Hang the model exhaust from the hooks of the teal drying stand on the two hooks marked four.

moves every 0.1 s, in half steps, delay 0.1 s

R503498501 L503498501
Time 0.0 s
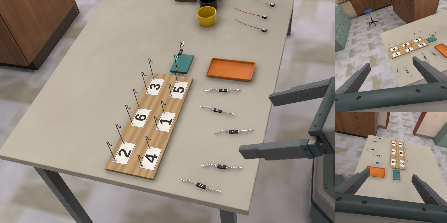C549 R514652520466565432408491538127e599662589 L521643358426557537550509586128e616666296

Le493504504
Le482516509
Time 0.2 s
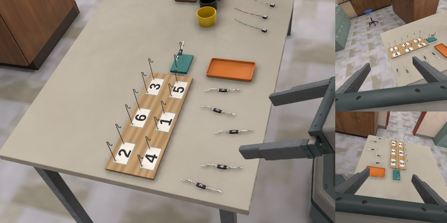C549 R514652520466565432408491538127e599662589 L521643358426557537550508586128e616666296

Le473526517
Le467530519
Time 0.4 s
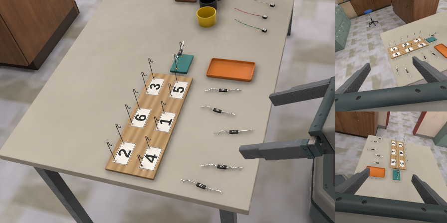C549 R514652520466565432408491538127e599662589 L521643358426557537550508586128e615667297

Le464530521
R504498503 Le463532524
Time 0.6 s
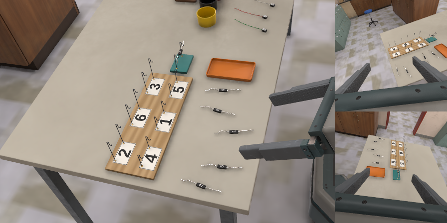C549 R514652520466565432408491538127e599662588 L521643358426557537550508586128e612670299

Le463530524
Le461528525
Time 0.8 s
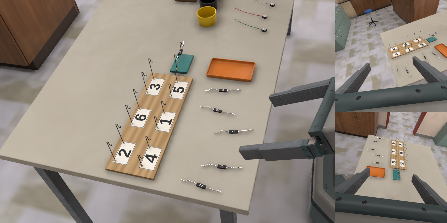C549 R514652520466565432408491538127e599662588 L521643358426556537550508586128e609673301

Le459528526
Le458526528
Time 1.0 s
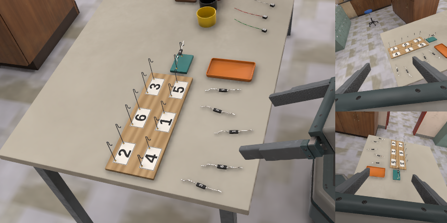C549 R514652521466565432408491538127e599662589 L521643358426556537550509586128e604677304

L496500509
L490502519
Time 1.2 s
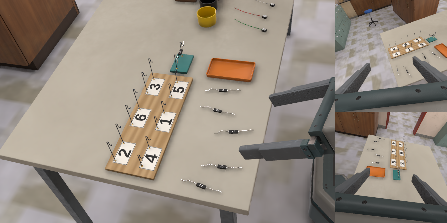C549 R514652521466565432408491538127e599662589 L520643358426556537550508586128e602678306

L475508535500498500500
L463514551
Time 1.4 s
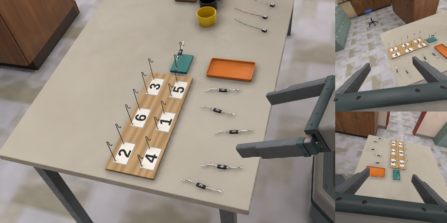C549 R514652521466565432408491538127e599662589 L519644360426557537550508586128e600679307

L449520571501496497500e464470496
L440524588501496497500e451460496
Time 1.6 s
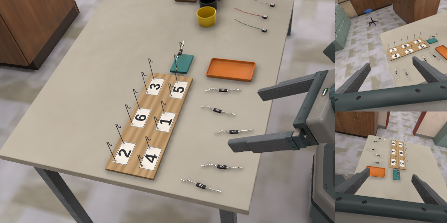C549 R514652521466565432408491538127e599662589 L514646367426557536549508587128e597676306

L435528597501496497500
L438530602502496499500
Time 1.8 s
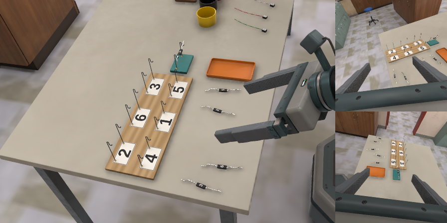C549 R514652521466565432408491538127e599662589 L508649375427558535547507588128e592671306

L442532605502496499500e421472525
L444532605502496499500
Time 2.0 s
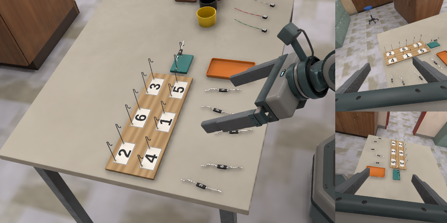C549 R514652521466565432408491538127e599662589 L502652384427559534546507589128e586668307

L448534608502496499500e402512567
L452534611502496499500e402530585
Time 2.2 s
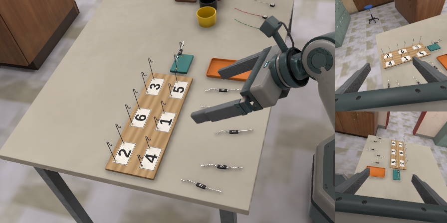C549 R514652521466565432408491538127e599662589 L497655393426559533545506589128e577668313

L459536616502496499500
L462536619504496498500
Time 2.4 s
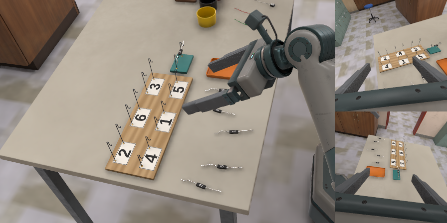C549 R514652521466565432408491538127e599661589 L493659403426560532543506590128e568671321

L469538618504496498500
L473540618502496499500
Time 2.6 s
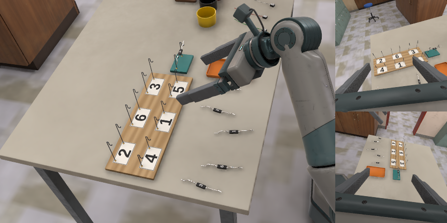C549 R514652521466565432408491538127e599661589 L490661411426560531542505590128e564674326

L479542617502496499500
L487542617502496499500
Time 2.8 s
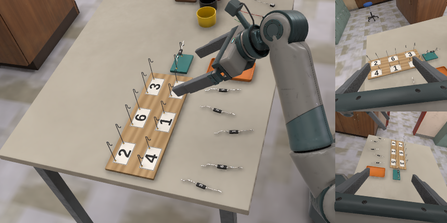C549 R514652521466565432408491538127e599661589 L488665422426560531541504591128e558678337

R502498499 L493544616501496497500
L497544616501496497500
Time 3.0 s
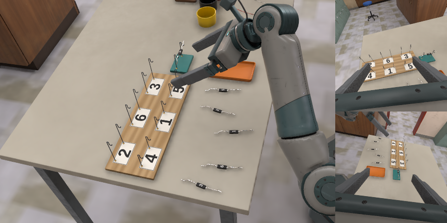C549 R514652521466565432408491538127e599661589 L486670435426561530540503592128e552684352

L504548615501496497500e469518593
L508548615502496499500e469502579
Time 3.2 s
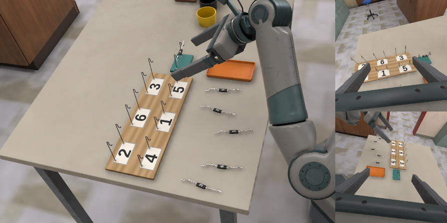C549 R514652521466565432408491538127e599662589 L486675446427562529538503592128e549686362

L513548613502496499500e465482563
L517552611502496499500e461468559
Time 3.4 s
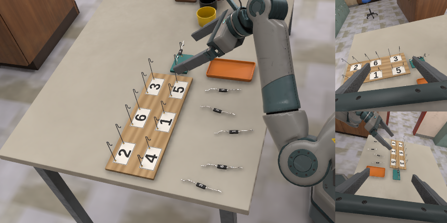C549 R514652521466565432408491538127e599662589 L486678453426562528537503593128e548686365

L520554609503496496500e458458558
L524558607503496496500e458456562
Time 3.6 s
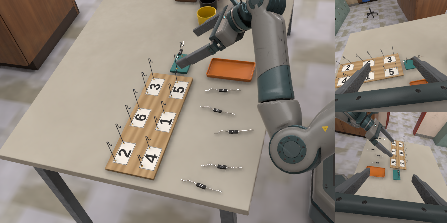C549 R514652521466565432408491538127e599662589 L488685466426562527535502594128e543682373

L522558599503496496500e460452561
L520558591501496497500e467460562
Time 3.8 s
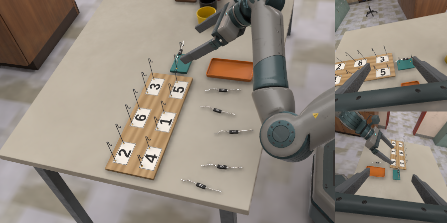C549 R514652521466565432408491538127e599662589 L490690476426563526534501594128e539678379

L508552572e481478555
L499548555501498497500e489488544
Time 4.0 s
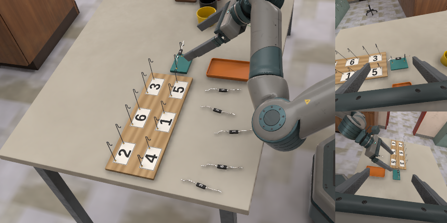C549 R514652521466565432408491538127e599662589 L491695483426563524532501595128e537675385

L492536536e493492526
L490526519e496492513
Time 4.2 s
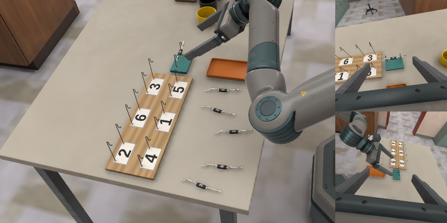C549 R514652521466565432408491538127e599662589 L490699487426563524532501595128e536674388

L493514508e498496505
hold
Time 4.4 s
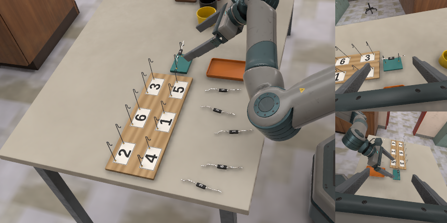C549 R514652521466565432408491538127e599661589 L489701488427564524532500595128e536674388

hold
hold
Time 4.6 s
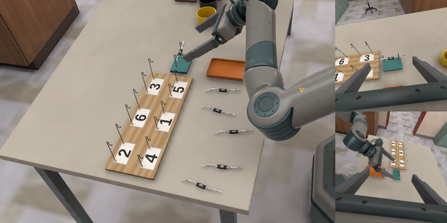C549 R514652521466565432408491538127e599662589 L489701488427564524532500595128e536674388

hold
hold
hold
L503496496
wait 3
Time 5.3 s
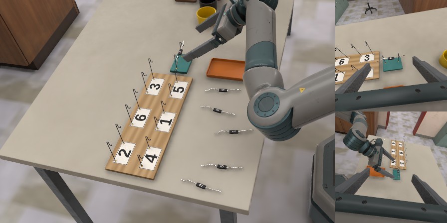C549 R514652521466565432408491538127e599662589 L489701488427564525532500595128e536674388

L494504501
L486514503e497496504
L471528508e496492505
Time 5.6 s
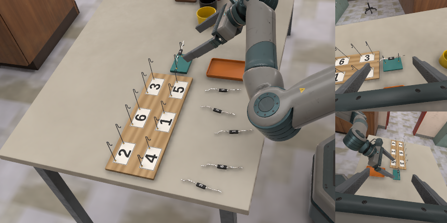C549 R514652521466565432408491538127e599662589 L489701488427564525532500595128e536674388

L461538511e495490507
L456540511e495492512
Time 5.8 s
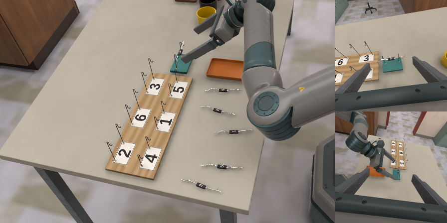C549 R514652521466565432408491538127e599662589 L486704489427564524532500595128e535672389

L459538512503498501500e497494511
L464528509
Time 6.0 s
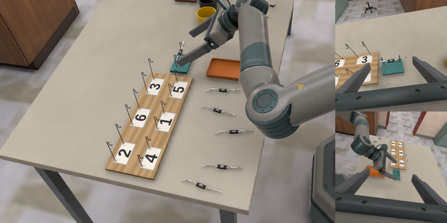C549 R514652521466565432408491538127e599662589 L482708490427564524532500595128e535672390

L472522508
L482514505500500500500
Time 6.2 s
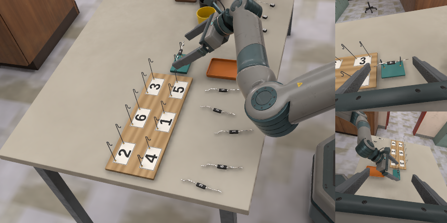C549 R514652521466565432408491538127e599662589 L479711491426563524531500595128e535672390

L490510503
hold
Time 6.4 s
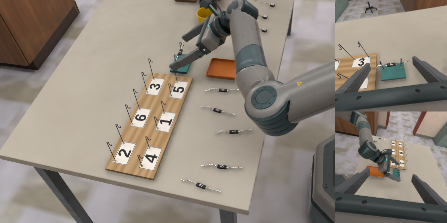C549 R514652521466565432408491538127e599662589 L477712492426563524531500595128e535672391

hold
hold
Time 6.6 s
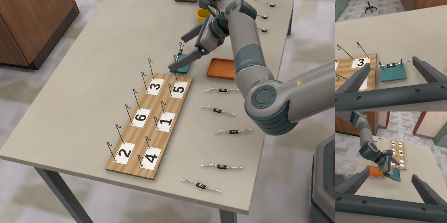C549 R514652521466565432408491538127e599662589 L476713492427563524531500595128e535672391

L502498499500500500477
hold
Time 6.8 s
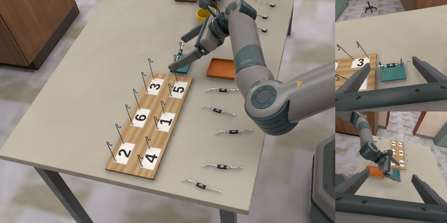C549 R514652521466565432408491538127e599662589 L476713492427563524531500595126e535672391

hold
hold
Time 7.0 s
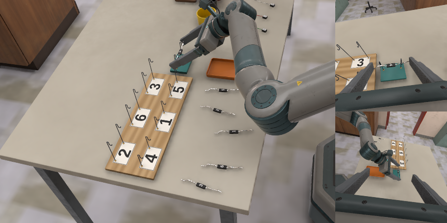C549 R514652521466565432408491538127e599662589 L476713492427564524531500595108e535672391

L501494497
L501490497
L501484497
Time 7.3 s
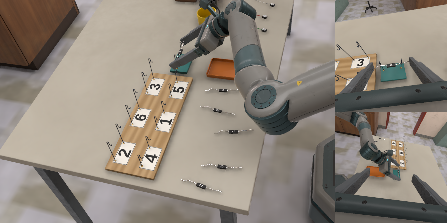C549 R514652521466565432408491538127e599662589 L476713492427564524531500595108e535672391

L502474499e493484499
L502464499e489478501
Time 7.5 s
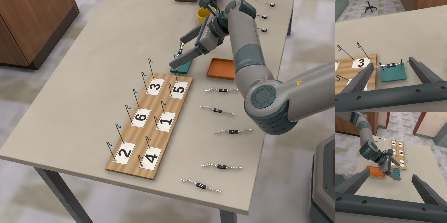C549 R514652521466565432408491538127e599662589 L476712492427563524531500595108e535672391

L501454497
L501454497
